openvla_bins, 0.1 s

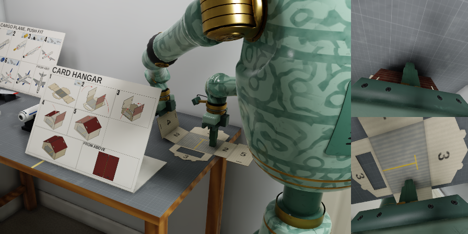R 130 90 1326, -4 91 41, 48 -34 81, 0. L -33 47 1405, 15 94 32, 48 -35 81, 0. Base. Camera 1460, 3 -91 -41

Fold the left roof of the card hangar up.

128 128 128 128 128 128 0 130 128 127 127 128 127 0 128 128 128
